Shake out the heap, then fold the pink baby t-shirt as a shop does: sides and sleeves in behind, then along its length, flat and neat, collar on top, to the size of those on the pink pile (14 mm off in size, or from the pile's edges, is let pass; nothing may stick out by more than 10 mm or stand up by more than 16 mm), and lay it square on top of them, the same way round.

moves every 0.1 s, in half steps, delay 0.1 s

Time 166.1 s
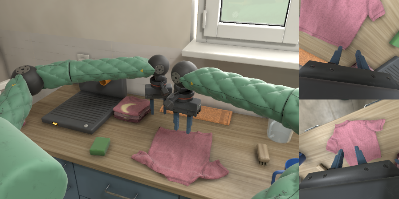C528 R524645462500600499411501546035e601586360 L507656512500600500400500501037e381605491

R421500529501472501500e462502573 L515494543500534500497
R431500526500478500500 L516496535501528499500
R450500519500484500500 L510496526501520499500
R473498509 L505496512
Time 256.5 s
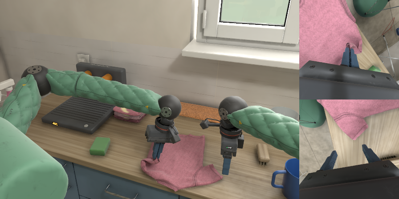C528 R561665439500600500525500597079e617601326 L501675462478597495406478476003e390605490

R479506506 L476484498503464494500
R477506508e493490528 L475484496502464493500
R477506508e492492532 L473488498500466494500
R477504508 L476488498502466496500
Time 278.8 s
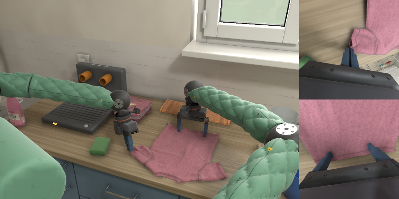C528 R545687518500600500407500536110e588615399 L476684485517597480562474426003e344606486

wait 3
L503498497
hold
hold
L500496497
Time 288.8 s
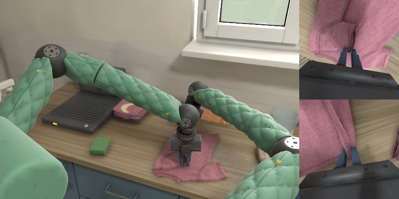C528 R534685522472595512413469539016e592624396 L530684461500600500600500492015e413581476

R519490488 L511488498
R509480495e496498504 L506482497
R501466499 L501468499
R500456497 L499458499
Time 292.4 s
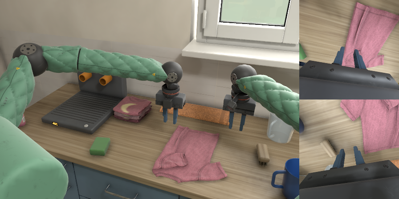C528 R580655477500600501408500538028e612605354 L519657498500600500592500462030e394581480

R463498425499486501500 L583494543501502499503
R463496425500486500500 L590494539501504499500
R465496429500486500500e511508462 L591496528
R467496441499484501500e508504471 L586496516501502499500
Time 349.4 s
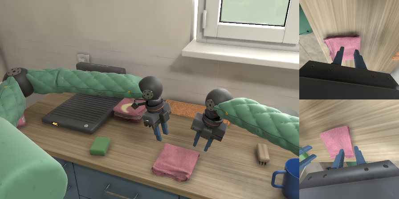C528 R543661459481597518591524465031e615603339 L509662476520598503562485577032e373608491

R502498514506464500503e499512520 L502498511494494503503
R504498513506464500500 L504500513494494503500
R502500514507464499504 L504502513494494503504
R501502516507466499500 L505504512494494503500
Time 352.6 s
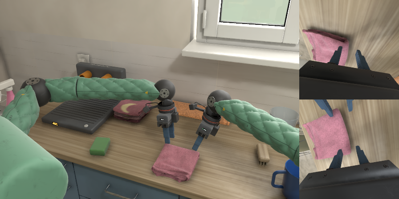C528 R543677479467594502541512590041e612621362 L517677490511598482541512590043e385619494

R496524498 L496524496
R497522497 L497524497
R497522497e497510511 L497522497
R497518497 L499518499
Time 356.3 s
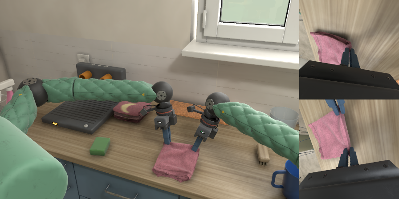C528 R541675474467594502541512590007e613621359 L515676485511598481541513590005e382619494

L497490500
Re495496510
R497496497 Le508504500
hold
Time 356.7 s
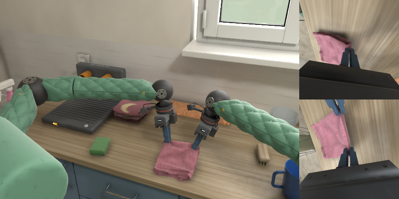C528 R541674474467594502541512590007e613619359 L515675485510598482541512591005e382618494

hold
hold
hold
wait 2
R497484500501500499500 L497484500501500499500
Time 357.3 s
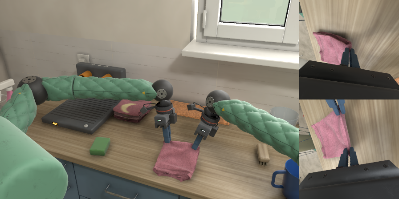C528 R541674474467594502541512590007e613619359 L515674485511598482541512590005e382617493

R499470501503500497500 L499470501
R500454503503500497500 L500454503503500497500
R500444506504500499500 L500444503506500497500
R500438506506500497500 L500438506506500497500
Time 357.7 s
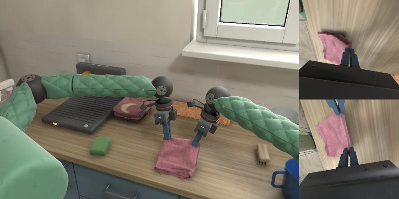C528 R541669474468595503541511591007e613617358 L515670486511598483541511591005e382615493

R501440507506500497500 L501440507506500497500
R501440510507500496500 L502440511507500496500
R501438513509500495500e490478512 L504440513509500495500
R501436516509500495500e490478512 L502436514510500496500
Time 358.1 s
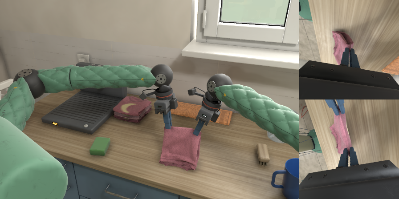C528 R542656476470595508541506591007e612613358 L516657488514598488541506591005e382608492

R502436517510500496500e488478514 L501436516510500496500
R502440520512500495500 L501438518512500495500
R501444521512500495500 L501446521512500495500
R496454525512500495500 L499454525512500495500
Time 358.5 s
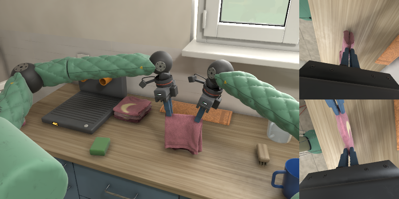C528 R543644480473595515541498591007e610606358 L517644491517598495541498591005e381602490

R495462530512500495500 L496460531512500495500
R487466536513500493500 L487466536512500495500
R480466543513500493500 L480468543513500493500
R471470548513500493500 L471470548513500493500
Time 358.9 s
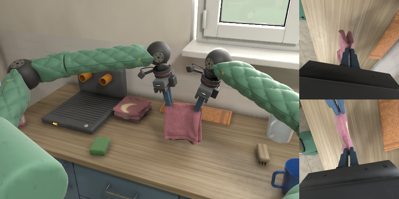C528 R542636487476595523541488591007e608603361 L516636498520598503541489591005e380598488

R467472552513500493500 L468472554513500493500
R464478555513500493500e470486553 L465476557512500495500e476500500
R464480555512500495500e468488554 L465482557512500495500
R465484554512500495500e470494553 L465484554512500495500
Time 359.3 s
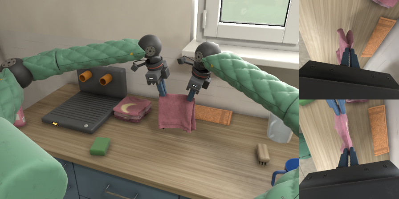C528 R536631498481593531540479589007e603599369 L510631509524596512540479589005e372596488

R465488551513500496500e470498550 L465488551513500493500
R468492548513500493500 L467490547512500495500
R467492547513500493500 L467492547512500495500
R467490547512500495500 L467492547512500495500
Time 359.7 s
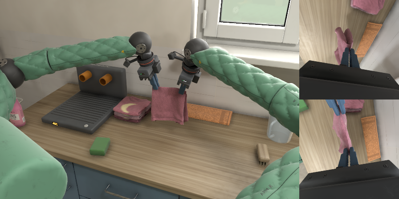C528 R529629509484591539539470587007e597596377 L504629521528594520539470587005e365597487

R467492547510500496500 L467494547512500495500
R464494547512500495500 L466492548512500495500
R466494545513500496500 L467494547512500495500
R466494545513500496500 L464494547512500495500
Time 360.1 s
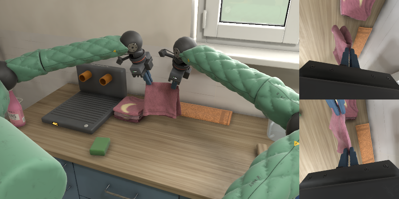C528 R522628520487588545537462585007e591595385 L497628531532591527538462584005e358599487

R466494545512500495500 L467494544510500496500
R472496537509502495500 L472494537509500498500
R478496526507500496500 L479496525506500497500e497508503
R491496511504500499500 L490496512
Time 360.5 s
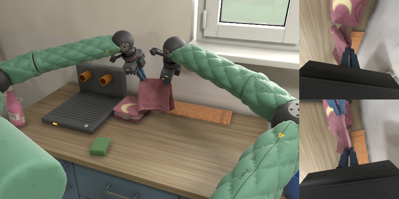C528 R515627530490585552536455581007e585594393 L490628541534588533537455581005e351602487

hold
hold
hold
L500498497501500499500
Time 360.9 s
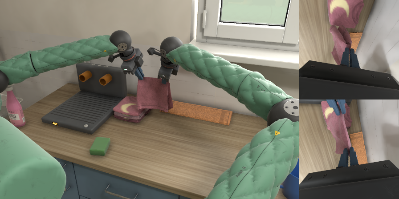C528 R514627531491584553536453581007e584594394 L488627543535587534537454581005e350601486

hold
hold
R502496496
hold
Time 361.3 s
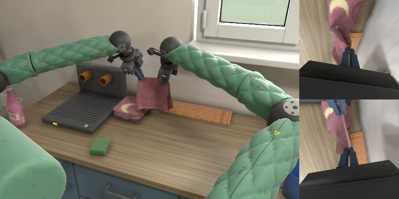C528 R513627531491584553536453581007e584594394 L488628543535587535537453580005e350601486

hold
L500496497
hold
hold
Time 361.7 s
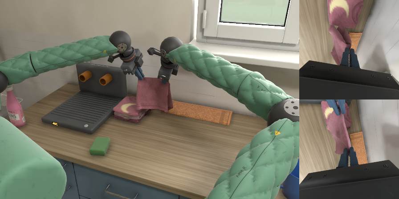C528 R513627531491584553536453581007e584594394 L488628543535587535537453580005e350601486

hold
hold
hold
R495496507503500500500 L494494505
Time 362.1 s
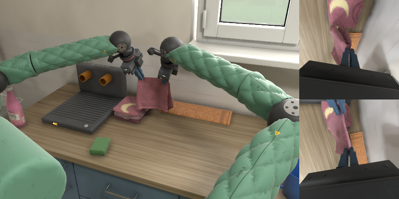C528 R513627531491584553536453581007e584594394 L488628543535587535537453580005e350601486

R488496519504500499500e479506527 L487492518503498500500
R477496532504500499500e467504538 L476492533504498499500
R470494541506500497500 L471492543506500497500
R468496548506500497500 L470492547506500497500
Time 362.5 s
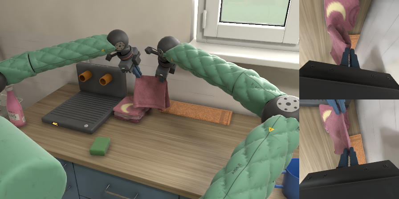C528 R510627537491583555536451580007e581593397 L485627548535586537536451580005e348602486

R473496547506500497500 L473492547506500497500
R478494547506500497500 L477492549506500497500
R480494546509500498500 L480492546507500499500
R480494549509500498500 L480492549509500498500
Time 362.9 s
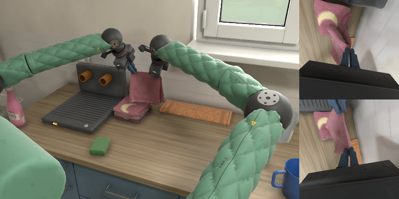C528 R504627548493581558535448578007e573593405 L479626559537584540535448578005e345604486

R480496549506500497500 L482494549507500496500
R482496549506500497500 L482494549506500497500
R485496549509500498500 L485496549506500497500
R488496552509500498500 L489496553506500497500
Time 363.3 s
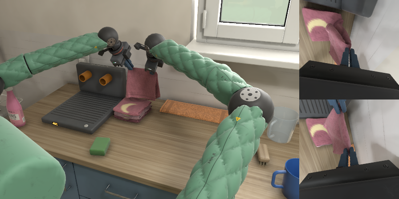C528 R500627559494579561533444576007e564595412 L475626570539581543534444575005e344606486

R491496555506500497500 L492496556506500497500e528512510
R490498560506500497500 L492496559509500498500
R492502559509500498500 L492498559509500498500
R495506556509500498500 L493502558506500497500
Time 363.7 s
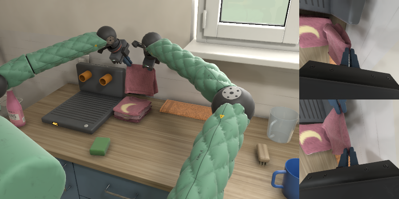C528 R498627572495576564532440573007e555597420 L473626583540579547533440572005e346608487

R499508550507502496500 L498504551506500497500
R500510538507500496500 L501508537507498496500
R499516525507500496500 L503510527509498498500
R504530516507500499500 L502526517507500499500
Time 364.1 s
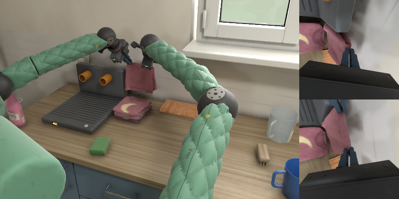C528 R497630582497573568531436570007e546601426 L472628594542576550531436570005e350610489

R504542510507500499500 L505540512506500497500
R505546506 L502544509
R501534501 L503530503
R500516497501500499500 L500516497501500499500
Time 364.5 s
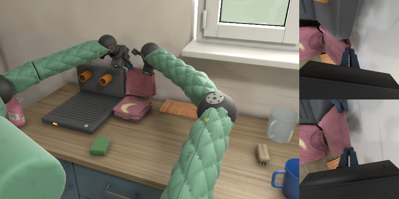C528 R498639585498571570530434568007e546606427 L472637597543574552531434568005e350615490

hold
hold
hold
hold
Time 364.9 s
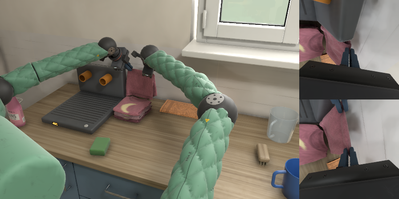C528 R497640585498571571530433568007e547607428 L472638597543573553530433568005e349616490

hold
L503496497
L504494496
L505494493
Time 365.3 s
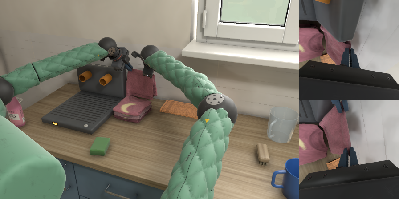C528 R498641585498571571530433568007e547607428 L473638597543573553530433568005e349616490

hold
hold
hold
hold
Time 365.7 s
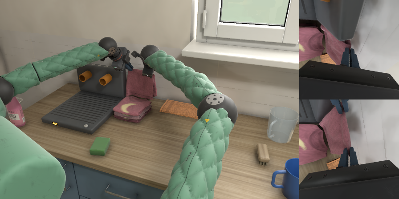C528 R498640585498571571530433568007e547607428 L473638597543573553530433568005e349616490

hold
hold
hold
hold
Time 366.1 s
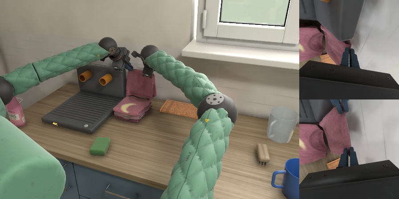C528 R498640585498571571530433568007e547607428 L473638597543573553530433568005e349616490

L500496497
R502500496 L500498497
R500508494 L500506494
R499514490503500500500e491516508 L502514490503500500500
